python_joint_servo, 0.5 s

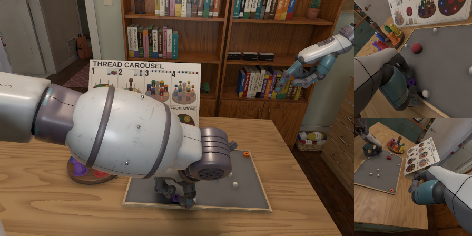R joints 131 53 -74 86 111 -78 -32, 802 -261 251, 0 0 -100, 39 92 0, 0, tips 44 96 117, 40 136 150, 8 50 80. L joints 147 40 -121 130 67 -90 135, 624 151 9, -4 -5 -100, -71 -70 6, 13, tips 24 -34 133, 26 -81 135, 9 -55 93. Torso joints 280. Camera 181 204 530, 86 -10 -50, -10 -99 3
right.servo_j([2.282, 0.933, -1.290, 1.508, 1.941, -1.365, -0.554])
right.gripper.move(0.000)
right.move_thumb(0.044, 0.096, 0.117)
right.move_index(0.040, 0.136, 0.150)
right.move_middle(0.008, 0.050, 0.080)
left.servo_j([2.573, 0.705, -2.110, 2.271, 1.166, -1.564, 2.359])
left.gripper.move(0.013)
left.move_thumb(0.024, -0.034, 0.133)
left.move_index(0.026, -0.081, 0.135)
left.move_middle(0.009, -0.055, 0.093)
torso.move(0.280)

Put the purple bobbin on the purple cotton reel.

right.servo_j([2.282, 0.933, -1.290, 1.507, 1.941, -1.365, -0.555])
right.move_index(0.040, 0.136, 0.149)
right.move_middle(0.008, 0.049, 0.080)
left.servo_j([2.569, 0.705, -2.111, 2.271, 1.160, -1.563, 2.361])
left.gripper.move(0.007)
left.move_thumb(0.024, -0.037, 0.132)
left.move_index(0.026, -0.074, 0.134)
left.move_middle(0.009, -0.055, 0.091)
